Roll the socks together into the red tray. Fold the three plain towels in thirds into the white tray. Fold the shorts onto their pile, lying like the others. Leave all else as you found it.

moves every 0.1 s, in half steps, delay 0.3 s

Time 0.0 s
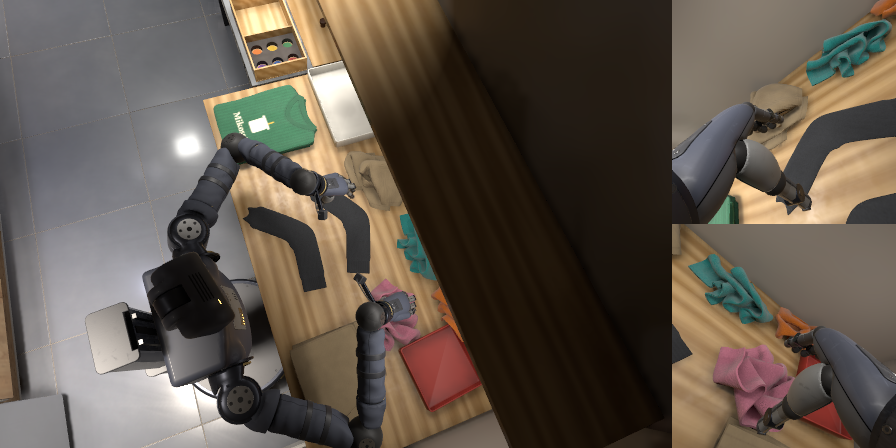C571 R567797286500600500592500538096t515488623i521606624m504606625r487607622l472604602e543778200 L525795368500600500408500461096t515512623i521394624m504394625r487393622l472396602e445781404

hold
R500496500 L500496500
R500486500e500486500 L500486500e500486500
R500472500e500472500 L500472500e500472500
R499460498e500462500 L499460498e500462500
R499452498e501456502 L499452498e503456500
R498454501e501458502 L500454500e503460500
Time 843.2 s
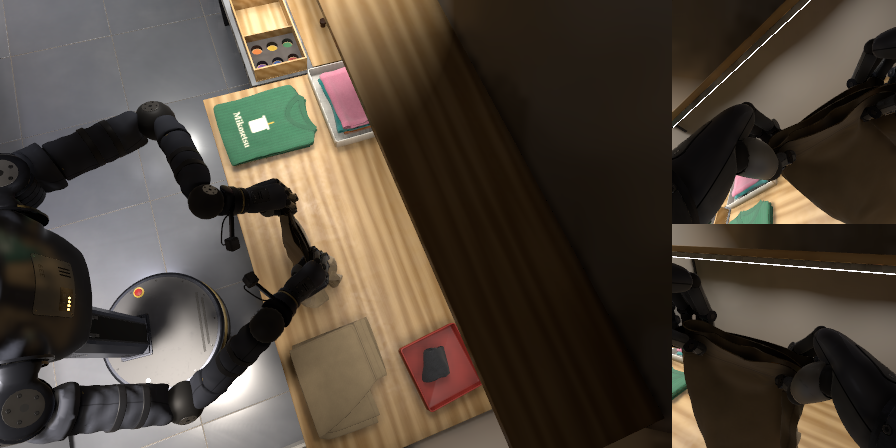C571 R505740309503573568585462537000t514544622i522556625m503557625r488551621l473553609e434758222 L490732335533594510412535468000t518458623i520442626m503447625r487451622l473449609e408717386

R487502506497502500500 L486504512
R493500501
L496500501
R500500497
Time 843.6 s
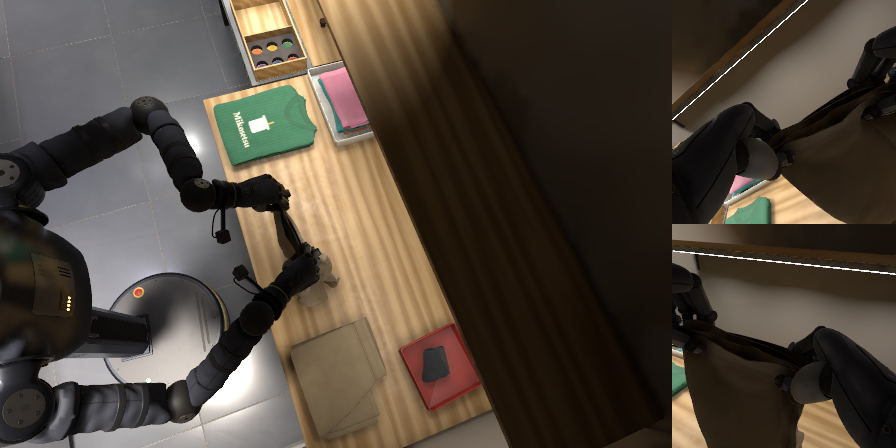C571 R500741312504575566585462537000t514544622i522556625m503557625r488551621l473553609e432760222 L485734338534594507412535468000t518458623i520442626m503447625r487451622l473449609e402720391

hold
hold
R499498498
hold
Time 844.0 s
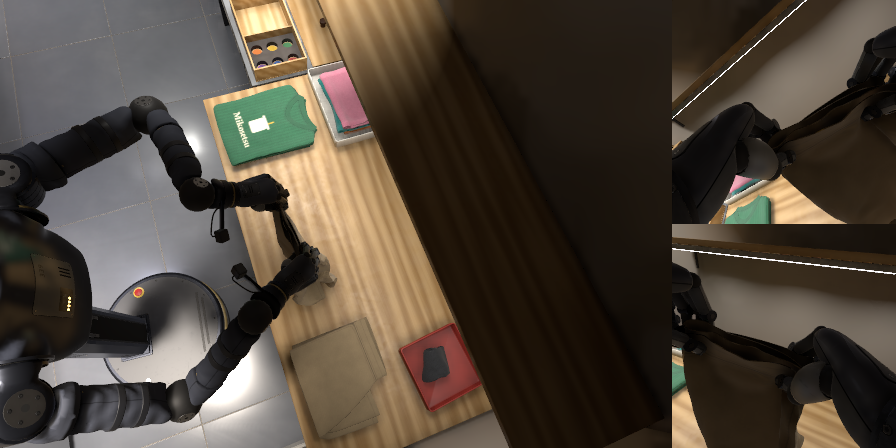C571 R499741312504575566585463537000t514544622i522556625m503557625r488551621l473553609e432760223 L485735338534594507412535468000t518458623i520442626m503447625r487451622l473449609e402720391

hold
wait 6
R502494496 L503494500500502500500e500490503
R506490495503502500500 L508488501500504500500
R510484494503504500500 L514480498503504500500
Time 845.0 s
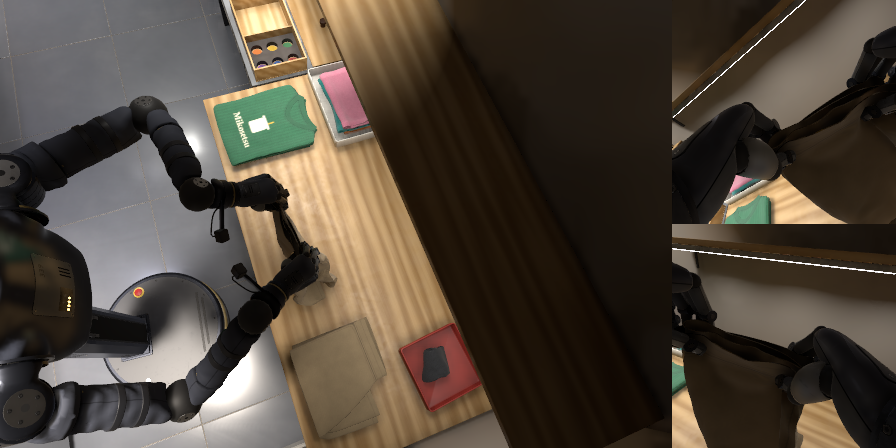C571 R499741312504575566585463537000t514544622i522556625m503557625r488551621l473553609e432760223 L485735338534594507412535468000t517458623i520442626m503447625r487451622l473449609e402720391

R513480491504506502500 L520474496504506502500
R519474489504508502500 L524468495506508500500
R521474487506510500500 L529466493506508500500
R521474487506510500500 L529466493506508500500
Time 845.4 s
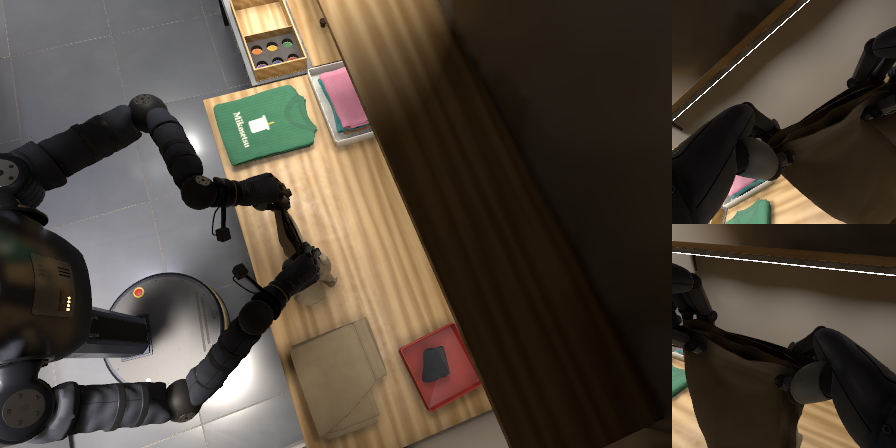C571 R501740312505575566586462535000t514544622i522556625m503557625r488551621l473553609e432760223 L487733338534594507411535470000t517458623i520442626m503447625r487451622l473449609e403718391

R521474487506508500500e516486491 L529468493506508500500
R522476489504508502500e521478479 L530470492506508500500
R522478486504508502500e517482486 L533472492504508502500
R524480485506510500500e510490496 L533474492503508500500
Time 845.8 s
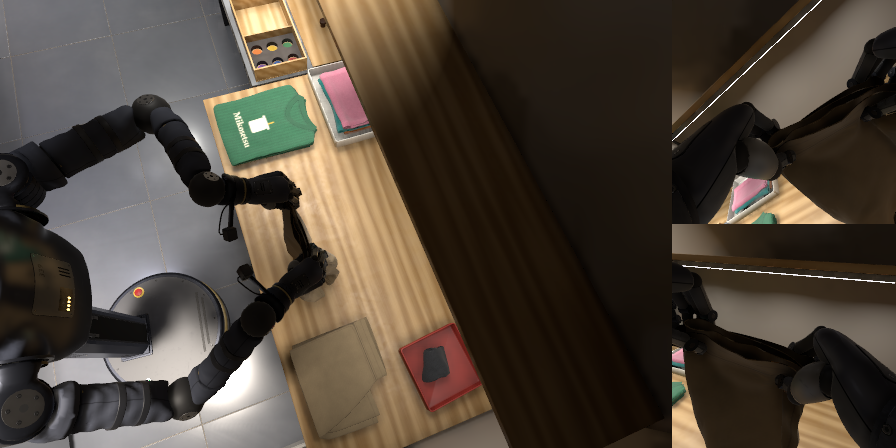C571 R505734310509572569588462529000t514544622i522556625m503557625r488551621l473553609e434758224 L493726337533594509409535477000t518458623i520442626m503448625r487451622l473449609e406714388

R524484487506510500500 L530476492504510499500
R525484489506510500500 L532478494506510500500
R524484487504508499500 L533480492506508500500
R525486486504510499500 L535482491504508499500
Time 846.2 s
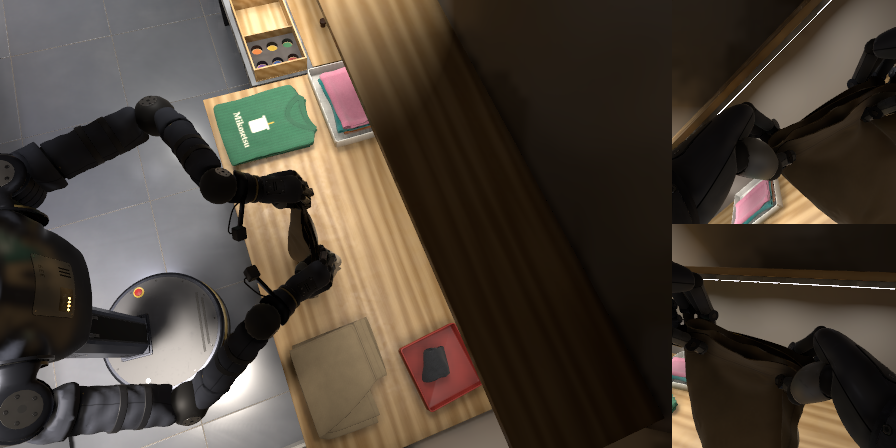C571 R510730308512570571590462522000t514544622i522556625m503557625r488551621l473553609e437755222 L500721335533594510407534484000t518458623i520442626m503448625r487451622l473449609e411710384

R527488485504510499500 L535482491503510497500e512484484
R525488486504510499500 L535484491503510497500e511484485
R525490486503510497500 L536484492503510497500e513486481
R526490488502512499500 L537484491503510497500e513490478
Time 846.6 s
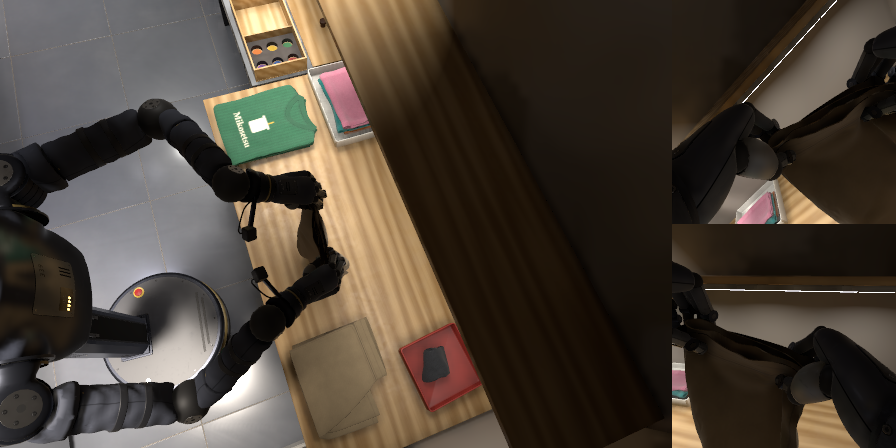C571 R516727306517567572591461514000t513544622i522556625m503557625r488551621l473553609e439754223 L507717333533594512406534491000t518458623i520442626m503448625r487451622l473449609e414707380

R528488486503512497500 L537484491503510497500e514490477
R528492486504510499500 L539488490503510497500e511488479
R529492485504510499500e512492495 L539488490503510497500e513488475
R529492485503510497500e512482484 L540486489505510496500
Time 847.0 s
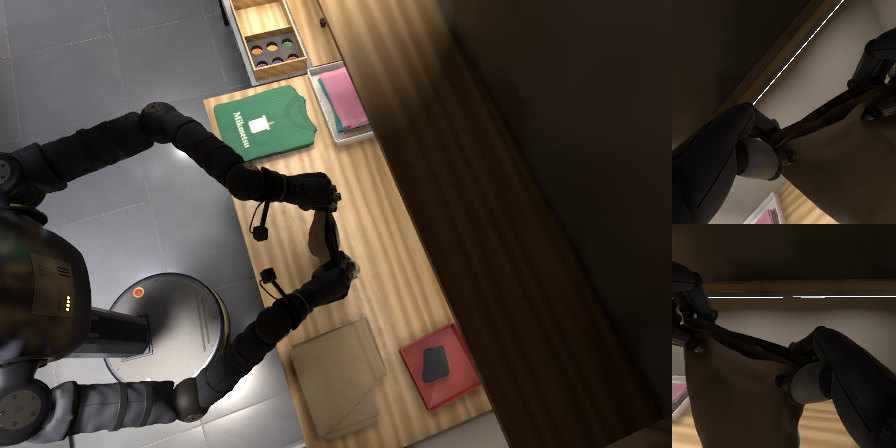C571 R522725303523565572592460507000t513544622i522556625m503557625r488551621l473553609e439752224 L515714331535593511406535499000t518458623i520442626m503448625r487451622l473449609e417704376

R529494485503510497500e509486489 L539488490505510496500
R528496486503510497500e507492502 L536490490502510496500
R525496489502510499500 L533492492502508496500
R519498491502508499500 L527494495502506499500
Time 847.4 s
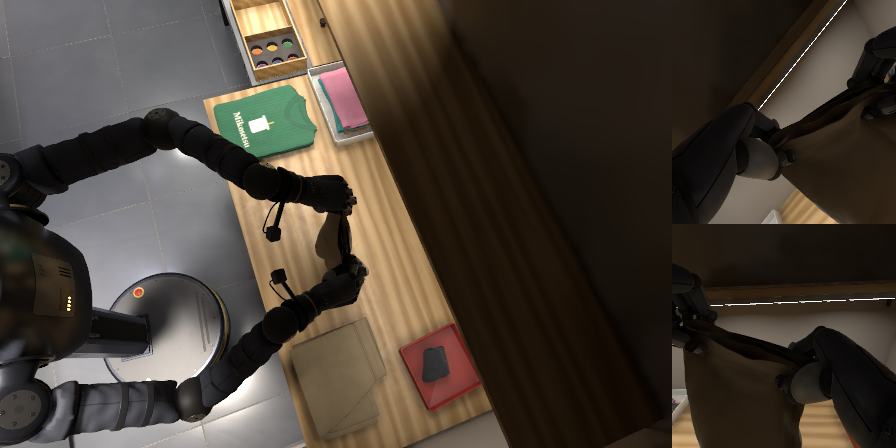C571 R529723301529563572591459499000t513544622i522556625m503557625r488551621l473553609e441750224 L524712329537592511407536507000t518458623i520442626m503448624r487451622l473449609e421701370

R512498492 L519494497502504499500
L509496498
R500498497500502500500
hold
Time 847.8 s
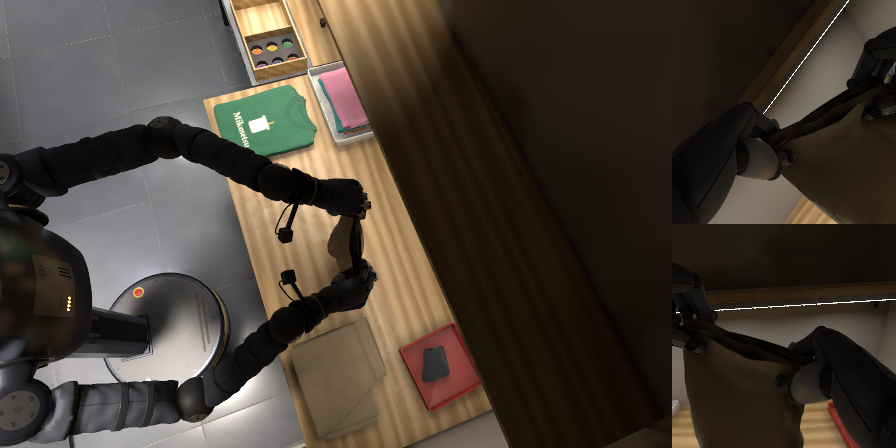C571 R534723299534562571591458493000t513544622i522556625m503558625r488551621l473553609e442748225 L531711326538592510408537513000t518457623i520442626m503448624r487451622l473449609e423699364

hold
hold
hold
R493500498 L494500502
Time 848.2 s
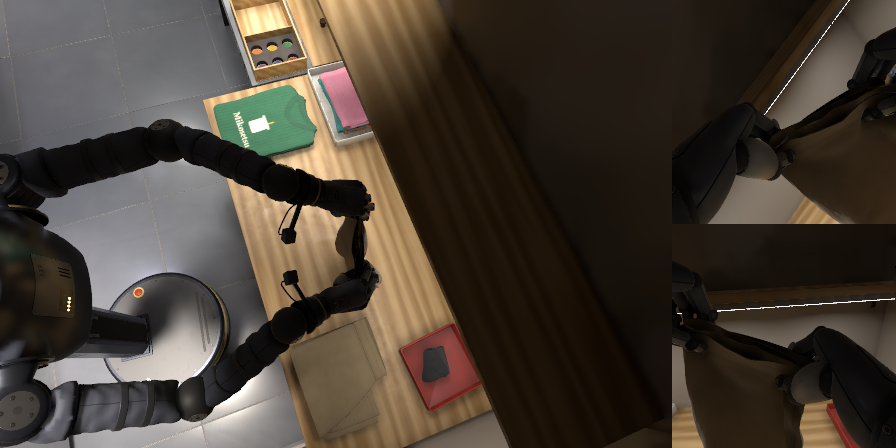C571 R535723298535561571590458491000t513544622i522556625m503558625r488551621l473553609e442748225 L533711326539592510408537514000t518457623i520442626m503448624r487451622l473449609e424699362

R486504499 L486502505
R477508501 L477508507
R471512504502500499500 L473512508500500497500
R467514505500500497500 L467514508
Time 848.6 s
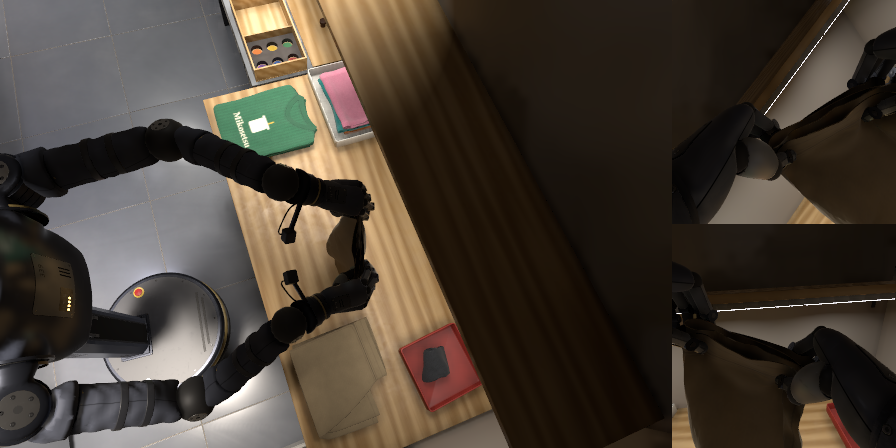C571 R535723298535561571590458491000t513544622i522556625m503558625r488551621l473553609e442749225 L532711326539592510408538514000t518457623i520442626m503448624r487451622l473449609e424699363

R464516505 L464514508
R461518504 L463516509499500498500
R461518504 L463516509
R464516505500500497500 L463516509
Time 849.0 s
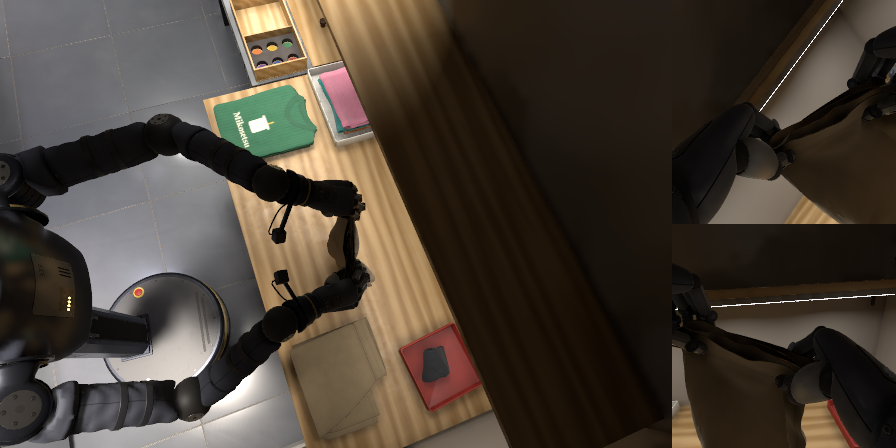C571 R530725299536561571590457491000t513544622i522556625m503558625r488551621l473553609e439753224 L527714327540591510409539515000t518457623i520442626m503448624r487451622l473449609e421703369

R464516505 L463516509
R463518503 L463518506500500497500
R463518503 L463518506e476510534
R463518503499500498500e477520489 L461516507e477510531
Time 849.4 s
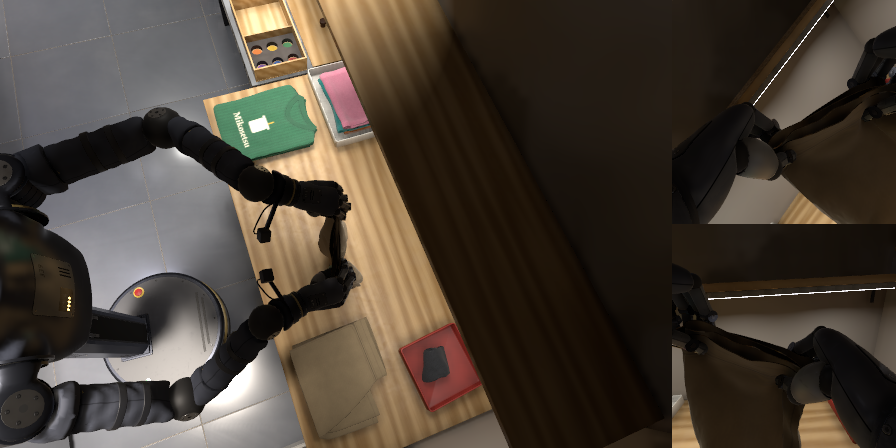C571 R522729300537560571590456491000t513544622i522557625m503558625r488551621l473553609e434758224 L520718328541591509409540514000t518457623i520442626m503448624r487451622l473449609e417707375

R464518505e480514480 L463516509e478514527
R466518503e479514482 L464518508499500498500e477516525
R466518503500500497500e477518489 L463518506
R464520505e478516484 L463518506
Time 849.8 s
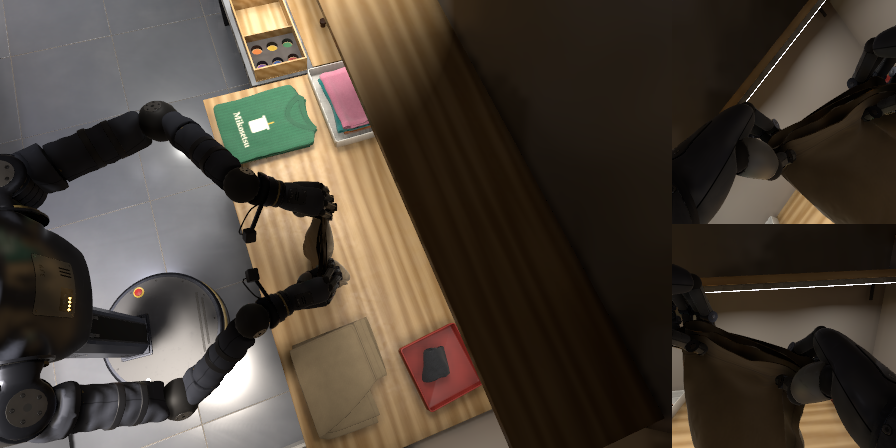C571 R515733301537560571589456491000t513544622i522557625m503558625r488551621l473553609e429763223 L512722329542590510410541514000t518457623i520442626m503448624r487451622l473449609e413710382

R463518503e478514484 L464518508
R464518502 L464518508500500497500
R466520503 L463518506
R466518503500500497500 L463518506
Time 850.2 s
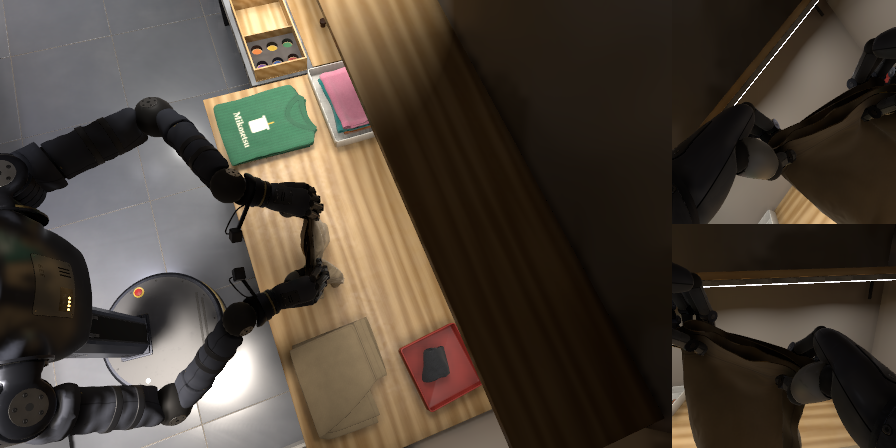C571 R508737302538560570588454491000t513544622i522557625m503558625r488551621l473553609e424767220 L504726330543590509410542514000t518457623i520442626m503448624r487451622l473449609e408714387

R466518503 L464518508
R464520505 L464518508499500498500
R466518503 L463518506
R467518502499498498500 L466516506
